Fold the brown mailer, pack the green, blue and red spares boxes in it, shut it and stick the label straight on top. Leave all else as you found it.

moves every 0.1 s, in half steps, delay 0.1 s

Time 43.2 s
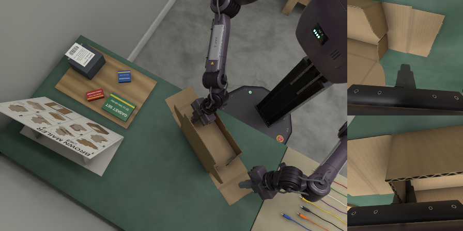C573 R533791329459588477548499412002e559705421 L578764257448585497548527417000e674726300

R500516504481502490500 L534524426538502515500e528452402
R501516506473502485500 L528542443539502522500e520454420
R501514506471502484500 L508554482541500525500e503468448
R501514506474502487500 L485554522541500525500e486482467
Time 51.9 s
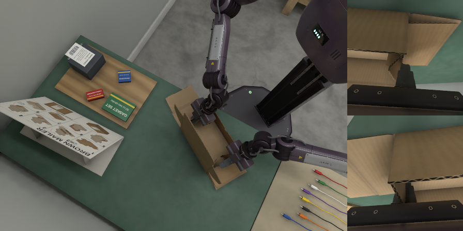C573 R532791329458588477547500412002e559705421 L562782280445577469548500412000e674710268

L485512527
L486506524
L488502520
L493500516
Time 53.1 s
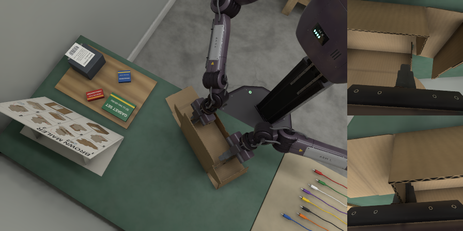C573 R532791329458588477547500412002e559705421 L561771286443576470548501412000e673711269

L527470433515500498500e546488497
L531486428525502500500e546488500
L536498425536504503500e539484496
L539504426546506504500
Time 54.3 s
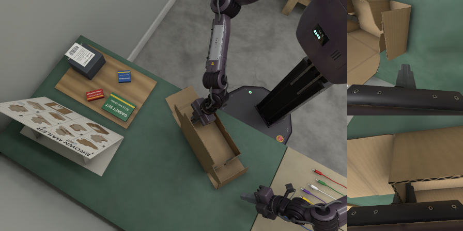C573 R532791329458588477547500412002e559705422 L578765250440577522541553426000e687701263

hold
hold
L499498503
hold
L499498503
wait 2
R503514505496500497500 L498514505506500503500
R503514505491500496500 L498530505511500508500
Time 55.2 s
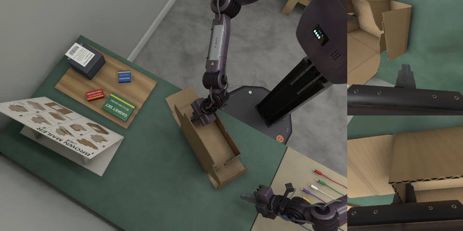C573 R532791329458588477547500412002e559705421 L578765250440577522541553426000e687701263

R503514505484500493500 L497546506517500509500
R503514505481500490500 L494554510519500510500
R503514505478500489500 L493554516519500510500
R503514505480500488500e499494523 L491552521517500511500
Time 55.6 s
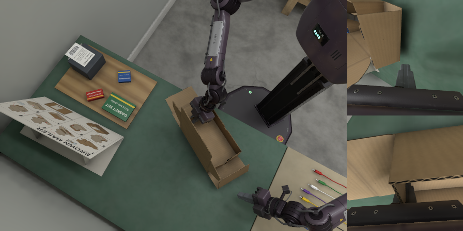C573 R532791329463588469547489412002e559704426 L577775251435570530537564433000e684705265

R505514504484500493500 L487546526515500510500
R504514503491500496500 L483538530511500508500
L481522536506500503500
L478508542
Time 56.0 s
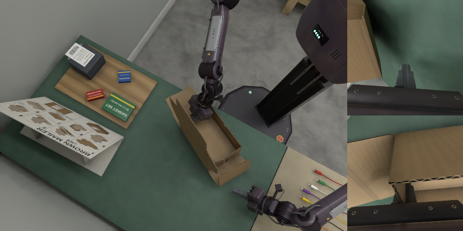C573 R532791329468586460546477414002e559703430 L574785256430561538532574441000e677710269

R504514503500500500500 L479498544
R504514503504500503500 L479492541
R504516503507500505500 L483486530
R504516503510500506500 L488484523
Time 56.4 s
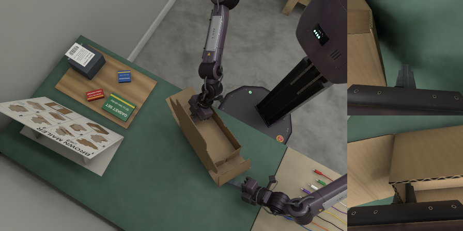C573 R532791329468586461546478414002e559703430 L569785265430560539532575441000e677713272

R504516503513500507500 L490482519
R504516503514500508500 L490482519
R504516503513500507500 L488484520
R505514504514500508500 L488486520
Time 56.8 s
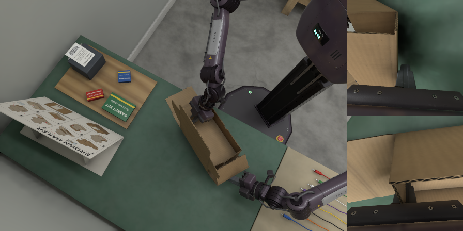C573 R532791329463588468547488413002e559704426 L567782269430560539532574441000e678713273

R505516504514502508500 L489490522
R503516505513502507500 L489492522
R503516505511502508500 L490494524
L491496521
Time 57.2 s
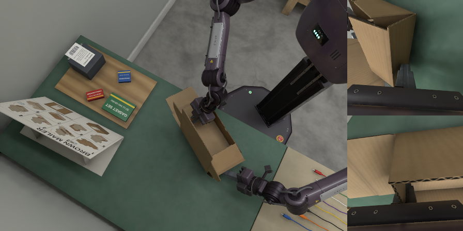C573 R532791329460588474547495412002e559705423 L564780274430561538532574441000e678714275

R503516505506500503500 L493498516
R503516505504500503500 L497498506
L505494493504500503500
L512492477506500503500
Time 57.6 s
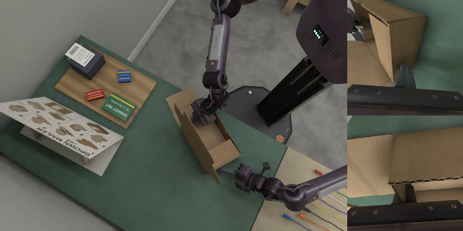C573 R532791329459588477547499412002e559705422 L563780276430560539532574441000e677715276

L522492465509500504500
L524490457510500506500
L523490462510500506500
L515492473506500503540
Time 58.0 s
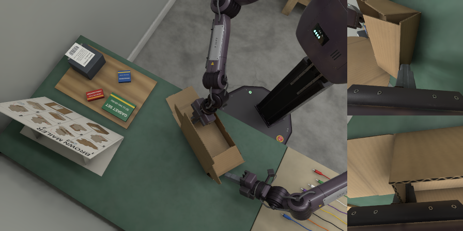C573 R532791329459588477547499412002e559705421 L567778269428556542530579446000e678713273

L507496487503500501540
L503498496500500500540
L501498502500500500540
L499498503500500500540
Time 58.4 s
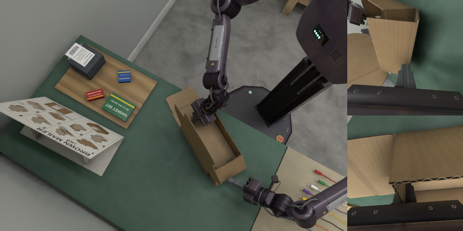C573 R532791329458588478547500412002e559705421 L569777265428553544528581449002e678712271

L499498503500500500540
L499500503500500500539
hold
hold
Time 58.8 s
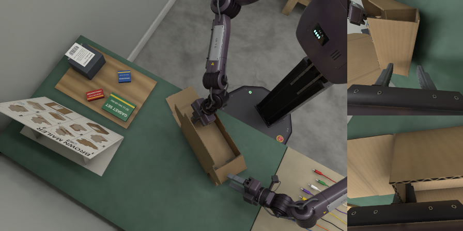C573 R532791329458588477547500412002e559705421 L569777265428553544528581449059e678712271

hold
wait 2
L498502505501500502500
L495506512
L489506522503500501500
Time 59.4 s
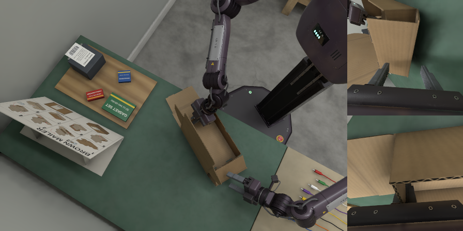C573 R532791329458588477547500412002e559705421 L569778266427552544527582449069e678712271

L483502530
L479492537497500499500
L478484539495500498500
L480480538493500495500
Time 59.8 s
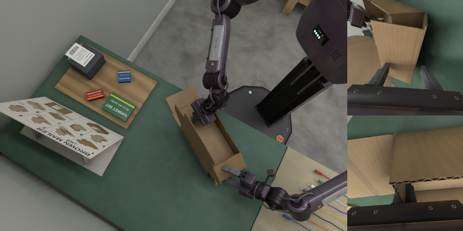C573 R532791329458588477547500412002e559705421 L565777272427552544528581449069e677714274

L480480538489500492500
L478484539481500490500
L480488538474500487490
L486500528467500482500
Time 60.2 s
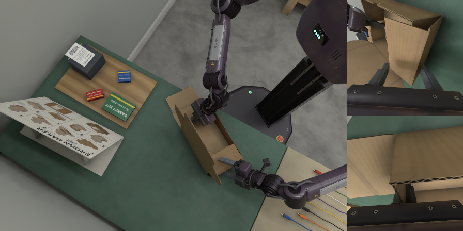C573 R532791329459588477547500412002e559705421 L561774280431562537533573440070e678715276

L491512517460500477482
L497520506453500473500
L499526503450500473480
L498530505448500472500
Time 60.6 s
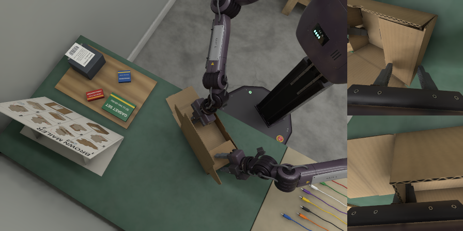C573 R532791329459588477547499412002e559705421 L559777283444582514543543421050e675716276

L498534505449500471492
L501538502457500476500
R503514505 L501546502470502483490
L503546498485502490500
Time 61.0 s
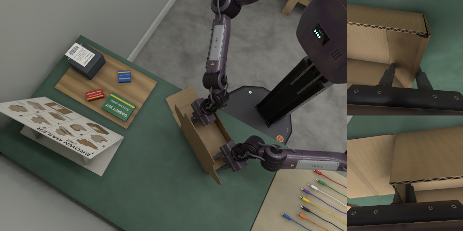C573 R532791329458588477547500412002e559705421 L559782282460590482549504413036e667716276

L503536501498502497490
L506522494502500499490
L507516496502500499490
L510514490501500497490
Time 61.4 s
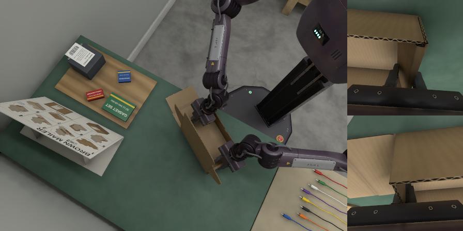C573 R532791329458588478547500412002e559705421 L560786281462590479548500412025e665716275

L512512489501500497490
L510512490498500497490
R503514505 L510512492495500496490
L508512493495500496491
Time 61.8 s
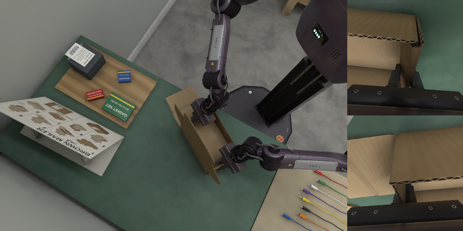C573 R532791329458588478547500412002e559705421 L560786280461590481548503413018e666716275

L508512493495500496491
L508512493495500496491
hold
hold
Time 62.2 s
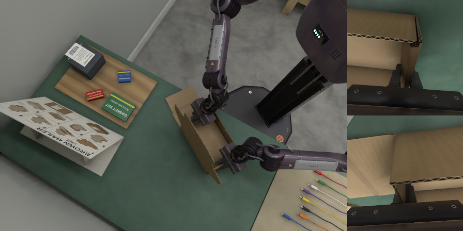C573 R532791329458588478547500412002e559705421 L560786280461590481548503413016e666716275

hold
L508506493e492496493
L508500493
L506500494
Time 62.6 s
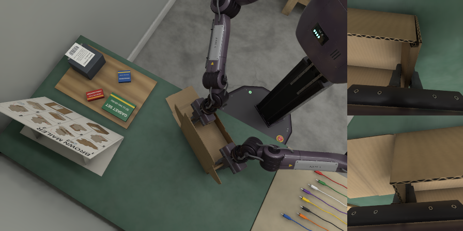C573 R532791329459588477547500412002e559705421 L560786280461590481549503413015e666715274

hold
L504502495497502495493
hold
L503502498496500497500
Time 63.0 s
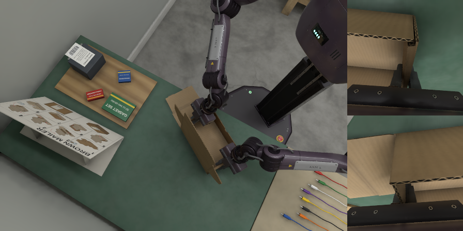C573 R532791329459588477547499412002e559705421 L561786280462590481548502412011e666715274

hold
hold
hold
L500500500500502500496
hold
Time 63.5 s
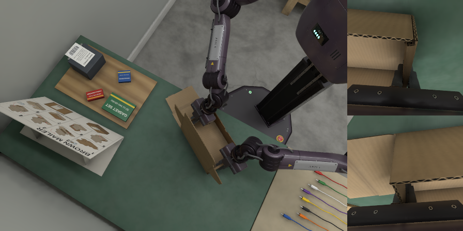C573 R532791329459588477547500412002e559705421 L561786279463590479548500413008e666715274

L500506500
R503512505501500502520 L500510500
R503506505 L500514500
R503498505 L500518500
hold
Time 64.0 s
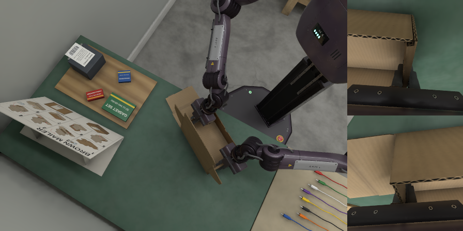C573 R533791329459588477548500412009e559705421 L561786279462590479548500412008e666715274

R498496501 L503520501
R498476501
R499450498e492490511
R502426499e492490514
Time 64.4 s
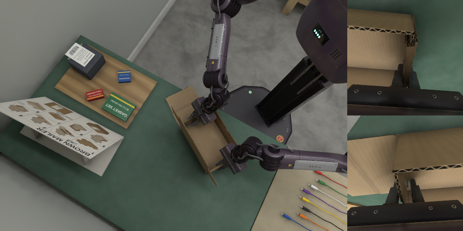C573 R533789330458588478547500412022e559705422 L561786279462590479548500412008e666715274

R497410504497500499500e495492516
R487416521495500496500
R474434544491500491500
R459458571485500485500
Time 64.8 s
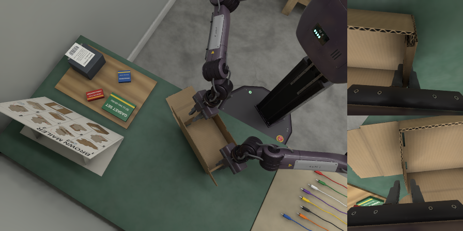C573 R532771331459588476548498412022e558703427 L561786279462590479548500412008e666715274

R449474590480498484500
R446480596477498483500
R446482596476498481500e517440600 L503518501502500499500
R449496590475498480500 L503518501507500501500
